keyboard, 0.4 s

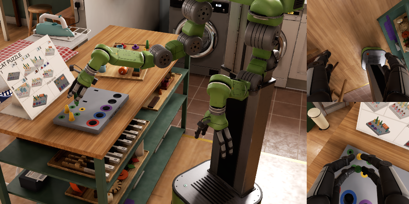R -371 893 1492, -58 82 -6, -11 -1 99, 12, tips 18 -14 147, 18 14 147, -18 15 147, -18 -15 147. L 237 889 1130, 0 100 0, -59 0 81, 126, tips 18 74 147, 18 -74 147, -18 -74 147, -18 74 147. Base. Camera 1016, 0 53 85, 100 -1 0

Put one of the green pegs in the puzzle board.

R> a1 f15 s15 q1 x1 middle 0 -1 -1 ring 0 1 -1
